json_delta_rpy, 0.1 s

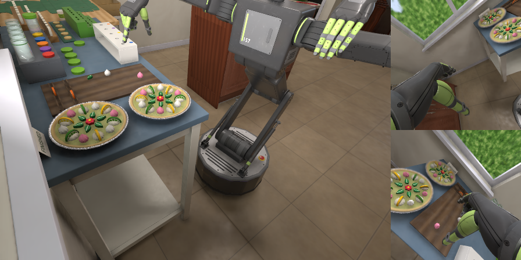R 521 -271 1049, -1 0 -100, 100 8 -1, 72, tips 15 -12 123, 15 105 124, 6 43 74, -10 40 66, -22 39 59. L 297 306 1146, 0 0 -100, -100 0 0, 96, tips 15 12 123, 21 -106 124, 4 -106 125, -13 -107 122, -28 -104 102. Base. Camera 981 431 1339, -57 -46 -68, -68 72 8

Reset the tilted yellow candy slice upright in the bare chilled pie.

{"right": {"position": {"x": 0.2, "y": -0.2, "z": 0.3}, "grip": 0.74}}
